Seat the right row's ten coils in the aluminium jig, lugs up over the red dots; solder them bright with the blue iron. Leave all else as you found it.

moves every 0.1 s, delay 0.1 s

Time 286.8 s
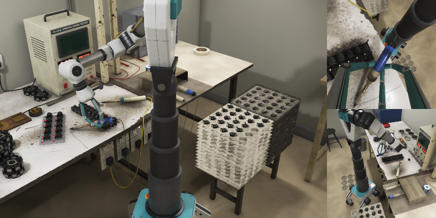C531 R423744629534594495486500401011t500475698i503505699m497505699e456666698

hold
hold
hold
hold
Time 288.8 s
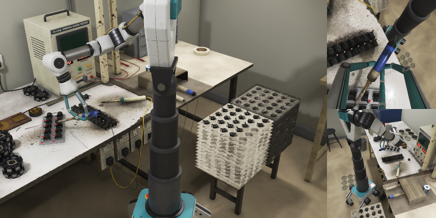C531 R406733628534594495486500401011t500475698i503505699m497505699e445660693

hold
hold
hold
R501499499
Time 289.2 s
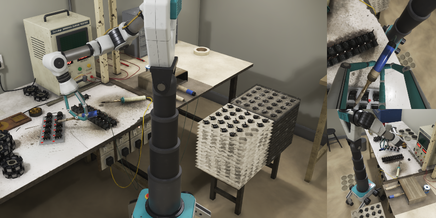C531 R406733628534594495486500401011t500475698i503505699m497505699e445660693

hold
hold
hold
hold
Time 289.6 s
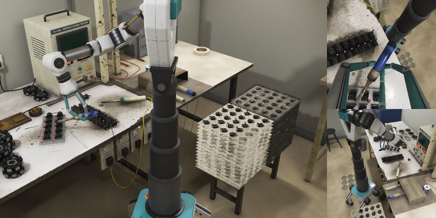C531 R406733628534594495486500401011t500475698i503505699m497505699e445660693

R501505499
R501510499
R501513499
R501510499
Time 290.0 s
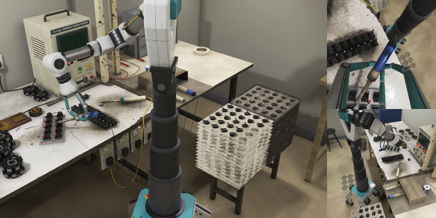C531 R406735628534594495485500401011t500475698i503505699m497505699e445661693

R501506499
hold
hold
hold
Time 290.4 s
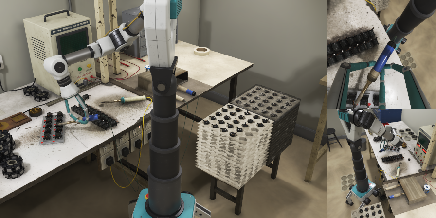C531 R406738628534594495486500401011t500475698i503505699m497505699e446662692

hold
hold
hold
hold
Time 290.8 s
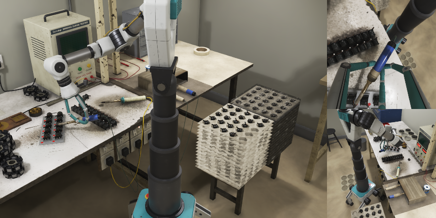C531 R406738628534594495486500401011t500475698i503505699m497505699e446662692

hold
hold
hold
hold
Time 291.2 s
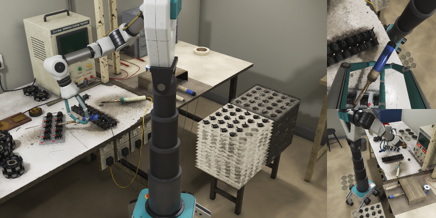C531 R406738628534594495486500401011t500475698i503505699m497505699e446662692

hold
hold
hold
hold
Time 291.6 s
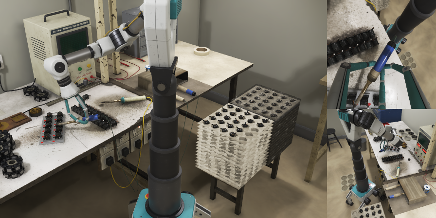C531 R406738628534594495486500401011t500475698i503505699m497505699e446662692

hold
hold
hold
R501497499
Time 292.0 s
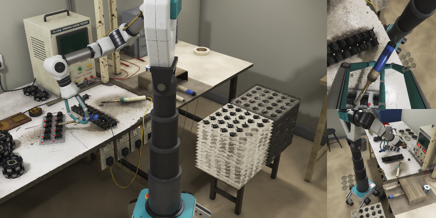C531 R406738628534594495486500401011t500475698i503505699m497505699e446662692

R504489499
R509482500
R525483501e514503514
R540491501
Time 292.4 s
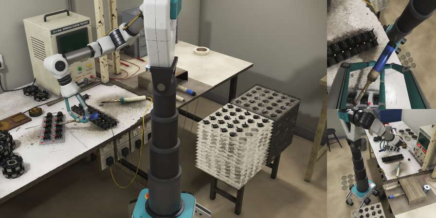C531 R407735628534594495485500401011t500475698i503505699m497505699e446661693

R546506501
R539517501
R525525500
R511526499
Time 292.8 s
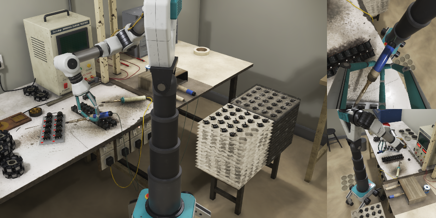C531 R420736629533594495485500401011t500475698i503505699m497505699e454664699

R504521499
R501515499
hold
hold
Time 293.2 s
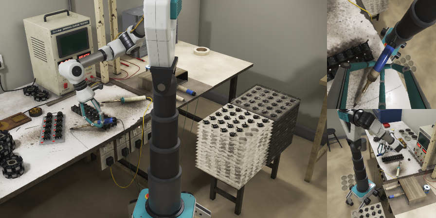C531 R423744629534594495486500401011t500475698i503505699m497505699e457666698

hold
hold
hold
hold
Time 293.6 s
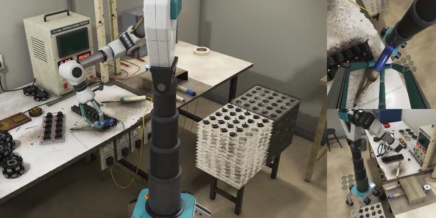C531 R423745629534594495486500401011t500475698i503505699m497505699e457666698

hold
hold
hold
R500497499
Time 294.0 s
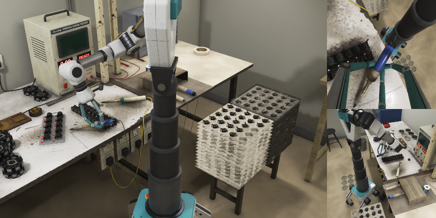C531 R423744629534594495486500401011t500475698i503505699m497505699e457666698

R500488499
R498477499
R488468497
R476467496
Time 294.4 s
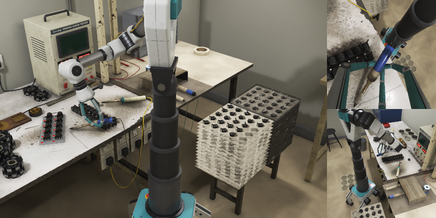C531 R422742629534594495486500401011t500475698i503505699m497505699e456666699

R460476494
R449487493
R445495492
R447497492
